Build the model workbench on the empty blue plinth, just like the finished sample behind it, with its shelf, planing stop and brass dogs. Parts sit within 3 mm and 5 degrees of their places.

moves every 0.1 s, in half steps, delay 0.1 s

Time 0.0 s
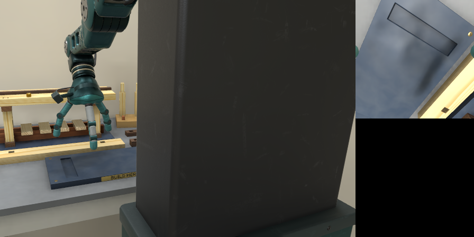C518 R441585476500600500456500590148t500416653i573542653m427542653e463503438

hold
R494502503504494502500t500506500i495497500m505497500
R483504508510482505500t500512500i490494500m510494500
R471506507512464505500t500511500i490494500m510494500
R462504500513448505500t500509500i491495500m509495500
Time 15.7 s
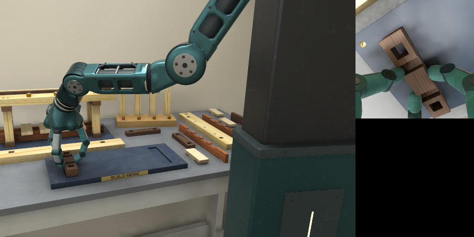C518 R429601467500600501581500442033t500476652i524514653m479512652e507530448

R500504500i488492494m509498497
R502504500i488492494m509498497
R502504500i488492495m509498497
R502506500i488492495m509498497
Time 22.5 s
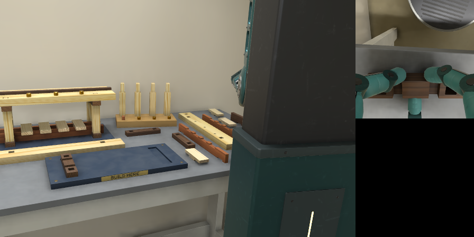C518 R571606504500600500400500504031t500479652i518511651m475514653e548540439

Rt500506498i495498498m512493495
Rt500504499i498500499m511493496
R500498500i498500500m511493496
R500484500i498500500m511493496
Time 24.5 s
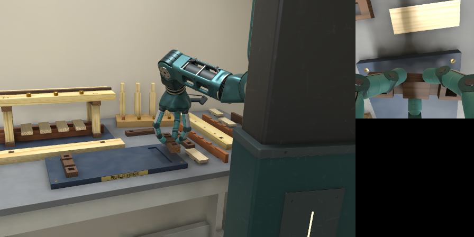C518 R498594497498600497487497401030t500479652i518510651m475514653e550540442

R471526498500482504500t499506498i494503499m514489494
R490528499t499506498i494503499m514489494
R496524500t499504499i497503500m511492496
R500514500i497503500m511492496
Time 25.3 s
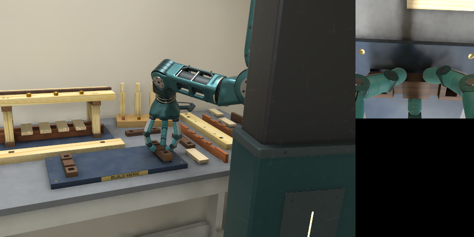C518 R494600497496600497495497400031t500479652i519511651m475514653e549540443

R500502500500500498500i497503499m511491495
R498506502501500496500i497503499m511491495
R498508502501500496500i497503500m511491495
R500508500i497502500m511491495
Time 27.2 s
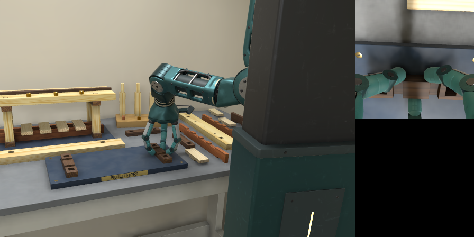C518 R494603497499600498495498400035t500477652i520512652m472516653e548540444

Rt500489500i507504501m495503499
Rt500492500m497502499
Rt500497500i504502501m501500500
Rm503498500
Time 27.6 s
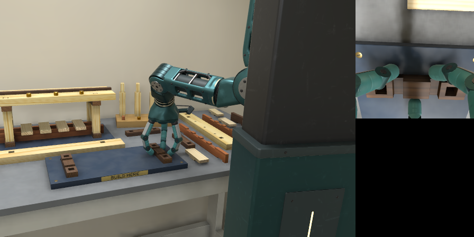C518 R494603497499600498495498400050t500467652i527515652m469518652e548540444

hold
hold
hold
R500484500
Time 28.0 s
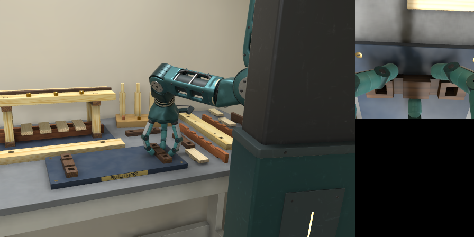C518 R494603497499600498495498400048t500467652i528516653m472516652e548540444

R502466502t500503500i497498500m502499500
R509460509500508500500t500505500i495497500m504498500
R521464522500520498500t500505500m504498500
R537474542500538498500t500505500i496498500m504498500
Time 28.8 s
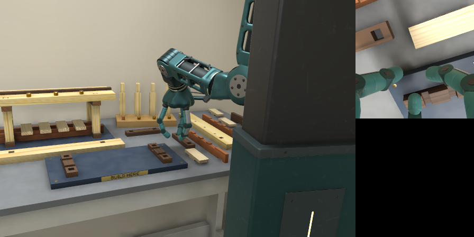C518 R508594512498600499449498414032t500475652i520511652m479512652e544540449

R570496574501570496500t500505499i494497498m506497498
R565496568502566498500t500500501i502501501m500500501
R556496560502556498500i503502501
R540498543502540498500t500497501
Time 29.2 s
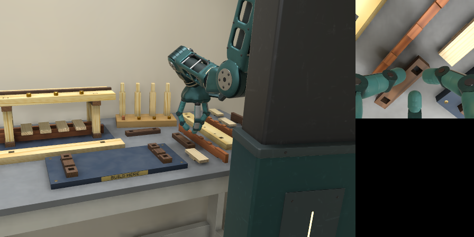C518 R522593527499600499416499446030t500476652i520511652m480512652e539538460

R526498529502526498500
R514498512
R504498503500504498500
hold
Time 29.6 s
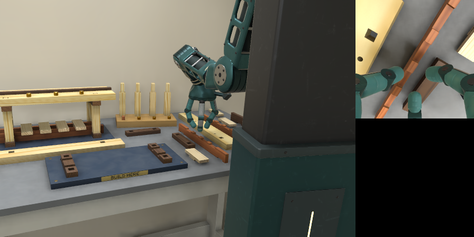C518 R525593530500600500410500457033t500475653i522512652m479512653e539537464

hold
R498516500
R498532500
R498544498
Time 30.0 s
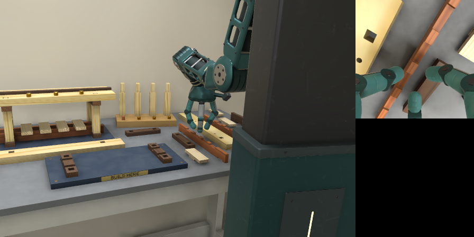C518 R525596530500600500410500457033t500475653i522512652m479512653e538537464

R500548498
R500544500
R500532500t500503500i498499500m503498500
R500518500t500505500i496498500m505497500
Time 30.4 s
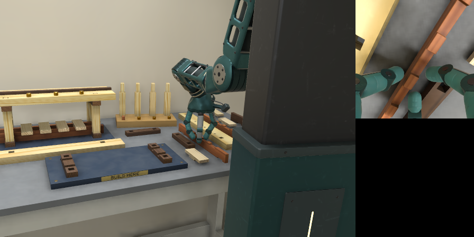C518 R525605530500600500410500457032t500476653i521512652m479512653e538537465

Rt500505500
Rt500505500i496497500m505497500
Rt500505500i496497500m505497500
Rt500505500i496497500m505497500
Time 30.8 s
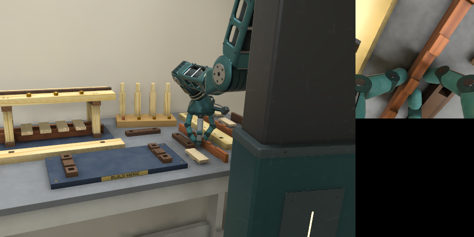C518 R525605530500600500410500457019t500482653i516509653m485509653e538537465

Rt500501500i496497500m503498500
Rt500500499i495497500m500500499
Ri495497500m500500499
Ri494497499
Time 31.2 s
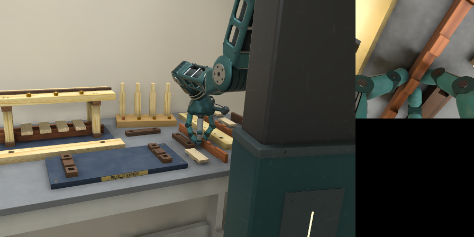C518 R525605530500600500410500457017t500481653i513507653m486508653e538537464

Ri494497499
Ri494496499
Ri494496499
Rt500501500i493496499
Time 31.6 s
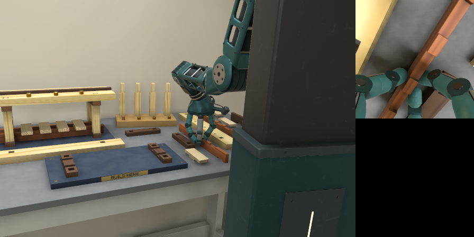C518 R525605530500600500410500457015t500480653i510506654m486508653e538537464

Rt500505498i494496496m505497498
Rt500509496i490494493m510494495
Rt500513494i487493490m513493493
Ri489493493m509495495
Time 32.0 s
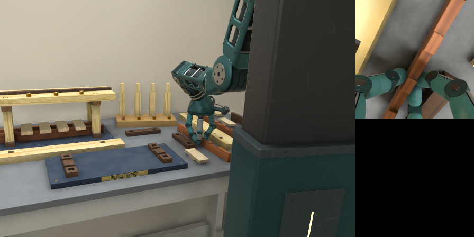C518 R525606530500600500410500457008t500480653i506504652m492505650e538537464

Rt500512495i491494494m505497497
Ri491494494
Ri491494494m504497497
R500496500i492494494m504497497
R500482500i492494494m504496497
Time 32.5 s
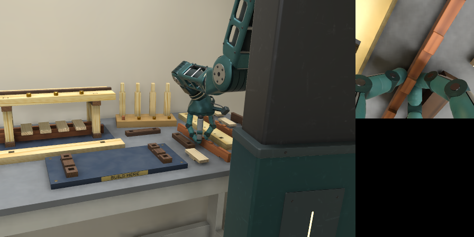C518 R525605530500600500410500457007t500480653i506504652m492505650e538537464

R496468497500498500500i492493495m504496498
R480464486502486500500i492493495m504496498
R460468471502472500500i493493495m504496498
R434476452502456502500i493493494m504496497
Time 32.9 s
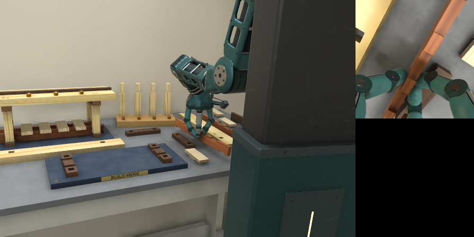C518 R521599527500600501414501448007t500480653i506504652m492505650e539538461

R414482440502444502500i493492494m503496497
R403488430504434500500t500513494i493492495m503495497
R399488430504432500500i493492495m503495497
R396488428504430500500i494492495m503495498
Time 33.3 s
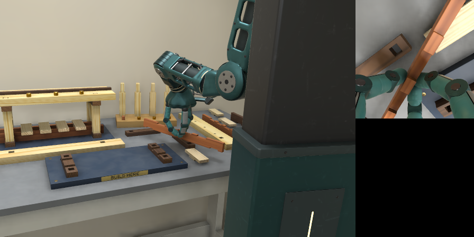C518 R501596514500600504445503417007t500480653i506504652m492504650e540540452

R399488430502432502500i494492495m503495498
R398488428502432500500i494492495m503495498
R396488428504430500500i494492495m503495498
R396488428504430500500i494491495m502495498
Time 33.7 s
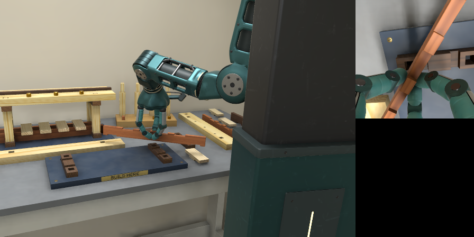C518 R480593499499600506491506401007t500480653i506504652m492505650e538540448

R401488430502434500500i495491496m502495498
R412490440502444500500i495491496m502495498
R430494452502454500500i495491496m502495498
R456508469502470500500i495491496m502495498
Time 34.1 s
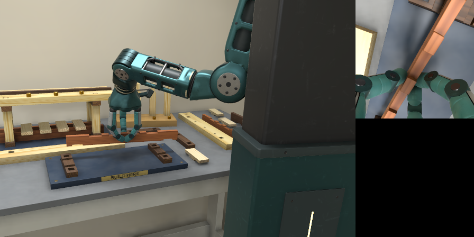C518 R462591487498600508532508405007t500480653i506504652m492505650e533539448

R478522485500484500500i495491496m502495498
R493528495i495491495m501495498
R498524500i495491495m501495498
Ri495491495m501494498
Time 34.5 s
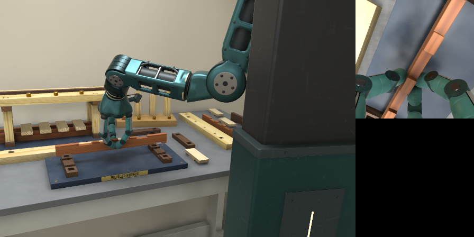C518 R459596485498600508538508408007t500480653i506504652m492505650e532539447

R500504500t500514493i495491495m501494498
Ri495491495m501494498
R500500500i495491496m501494499
Ri495491496m501494499
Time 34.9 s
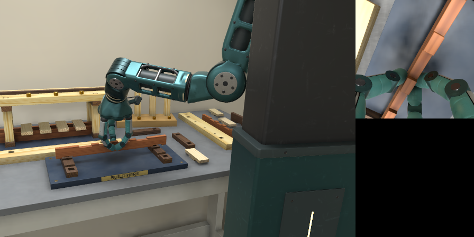C518 R459596485497600508538508408007t500481652i506504652m492505650e532539448

R500504502i495492496m501494498
R500508502i495491496m501494498
R500510500i495491496m501494498
R500510500i495492496m501494498
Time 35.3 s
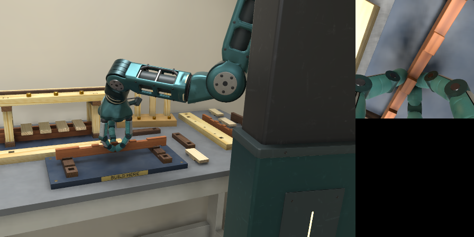C518 R459598485497600508538508408007t500481652i506504652m492505650e532539448

R500508500i495492495m500494498
R500504500i495492495m500494498
R500502498i495492495m500493498
R502502498i495492496m500493499
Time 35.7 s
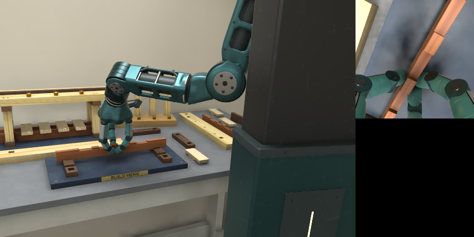C518 R459599485497600508538508408007t500481652i507504652m492505650e531539448

R500502500i495492496m500493499
R500502502i495492496m500493499
Ri495492496m500493498
R502500498i495492496m500493498
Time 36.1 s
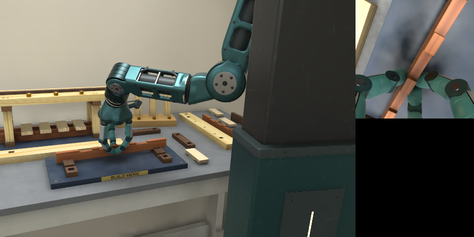C518 R459600485497600508538508408007t500481652i507504652m492505650e531539448

R500500500i495492496m500493498
R498502502i495492496m500493498
R498502502i495492496m500493498
R500502498i495492496m500493499
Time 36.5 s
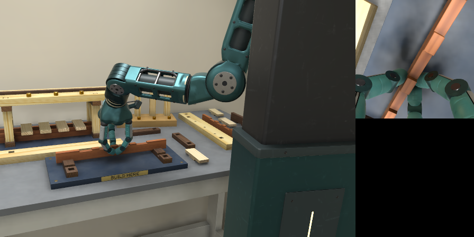C518 R459600485497600508538508408007t500481652i507504652m492505650e531539448

Ri495492496m500493499
R500502498i495492496m500493499
R502502500i495492496m500493498
R502500502i495492496m500493498
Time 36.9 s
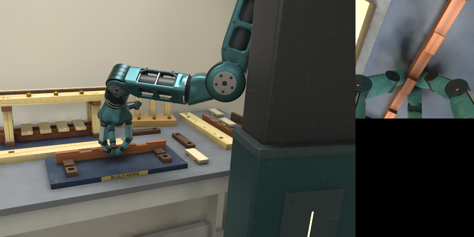C518 R459600485497600508538508408007t500481652i507504652m492505650e531539448

R502500502i495492496m500493498
R498502500i495492496m500493498
Ri495492496m500493498
R502500500i495492496m500493499
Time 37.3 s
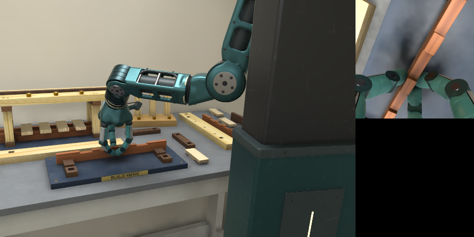C518 R459601485497600508538508408007t500481652i507504652m492505650e531539448

R502502500i495492496m500493499
R500506500i495492496m500493499
Ri495492496m500493498
Ri495492496m500493498
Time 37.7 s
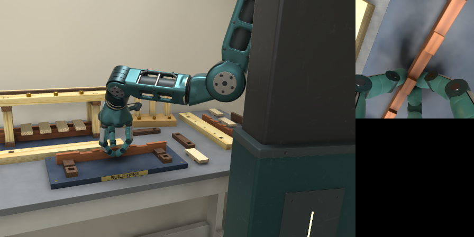C518 R459601485497600508538508408007t500481652i507504652m492505650e531539448

Ri495492496m500493498
Ri495492496m500493499
Rt500510496i496494497m501496499
Rt500503499i499498499m500498500
Rt500499500i501500500m499500500
Rt500499500i501501500m499501500
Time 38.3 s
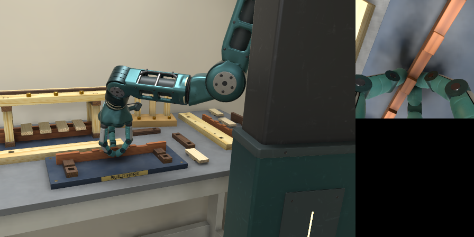C518 R459601485497600508538508408009t500479653i507504652m492505650e531539448

Rt500499499i502501500m498501500
Rt500498499i503501500m497502500
Rt500496499i507504500m493504500
Rt500496500i512507500m492505502
R500500500t500498500i509505500
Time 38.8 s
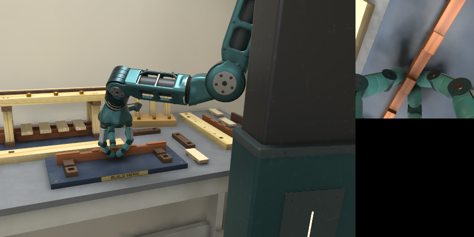C518 R459602485497600508538508408018t500476652i511507652m487507650e531539448

Rt500502500i506503501
Rt500504500m498501501
hold
hold
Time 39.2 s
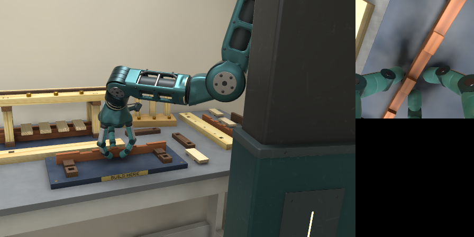C518 R459602485497600508538508408027t500477652i519511653m482510652e531539448

Rm499501500
hold
R500496500
R500482500
R502464500t500497500i503501500m497502500
R509452505498504500500
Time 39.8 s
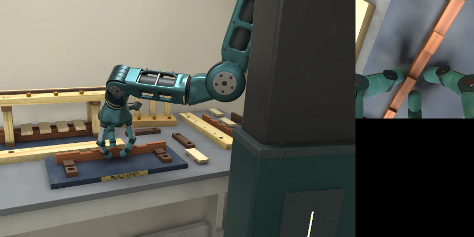C518 R459599485497600508538508408027t500478652i519511653m481511652e532539448

R518450516498508500500
R539466537498518500500
R564486559498530500500
R582498576496540502500
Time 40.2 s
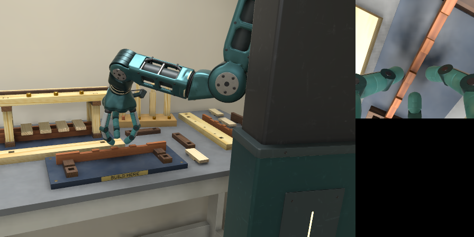C518 R465591490497600507529507405033t500475652i522512653m478513652e535539448

R591500585496544502500
R598502589498546500500
R598504589498548500500
R596504589498548500500
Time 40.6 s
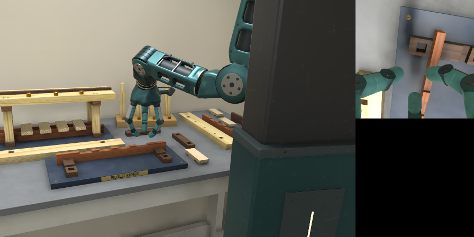C518 R484591507497600505498505400034t500475652i522513653m478513652e540540450

R596504589498548500500
R596502591498546498500
R596502591500546498500
R596502591500548498500
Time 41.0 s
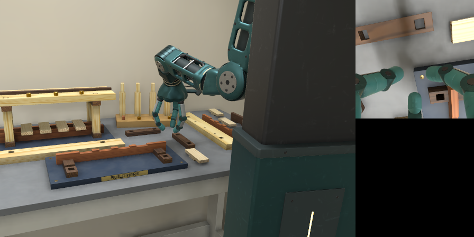C518 R504592526498600503465502406034t500475652i522513653m478513652e539539456

R596504591498548500500
R596502591498546500500
R596502591500546498500
R596502591500548498500
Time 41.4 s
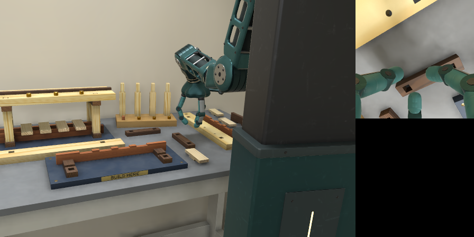C518 R524592544498600502436500423034t500475652i522513653m478513652e539535470

R596502589498548498500
R587500582498542498500
R575500571500536498500
R557500553500528498500
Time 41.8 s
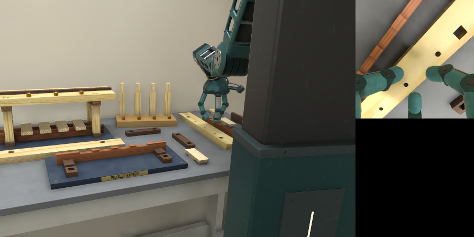C518 R543593561499600500415499448034t500475652i522513653m478513652e541526490

R538500534500520498500
R518498516
hold
hold
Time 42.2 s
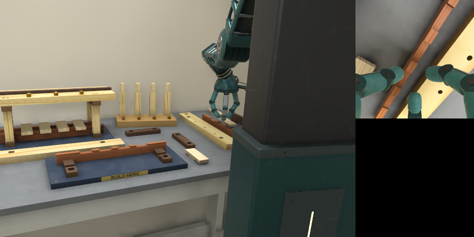C518 R550593568499600500409499458034t500475652i522513653m478513652e542522496

hold
hold
hold
R500516500
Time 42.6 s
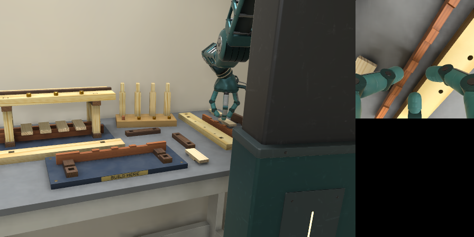C518 R550593568500600500409500458034t500475652i522513653m478513652e542522496

R500532498
R500544498
R500546500
R500542500
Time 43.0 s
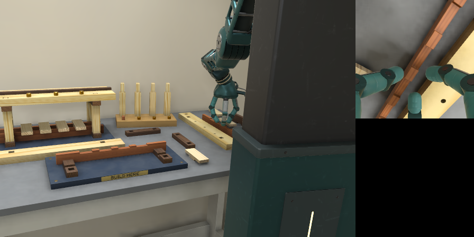C518 R550601567500600500409499458034t500475652i522513653m478513652e542519499

R500532500t500503500i497498500m502499500
R500518500t500505500i495497500m504498500
R500506500
Rt500505500i495497500m504498500
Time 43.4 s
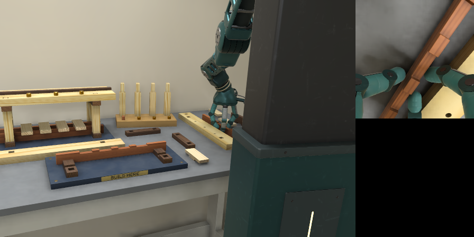C518 R550606567500600500409500458026t500479652i518510653m481511652e542516502

Rt500505500i495497500m504498500
Rt500505500i495497500m504498500
Rt500501500i495497499m504498500
Rt500499499i494497499m504498500
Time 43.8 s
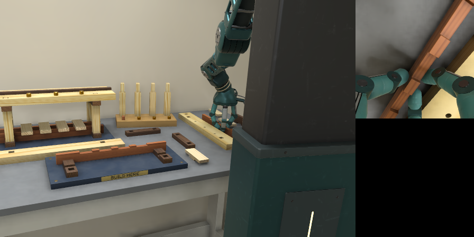C518 R550605567500600500409500458018t500482653i514508653m485509652e542517502

Ri494496499m501500500
Ri494497499
Ri494497499m498501500
Rt500501500i494497499
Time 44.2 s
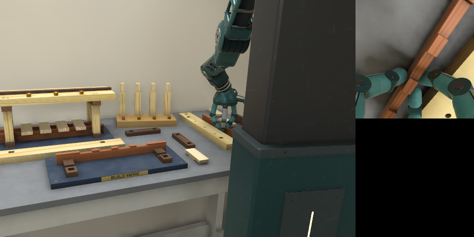C518 R550606567500600500409500458015t500480652i510506653m486508652e542517502

Rt500504499i495497497m505497498
Rt500508497i491495494m510494496
Rt500512495i488493492m513492493
Rt500511495i490494493m509495495
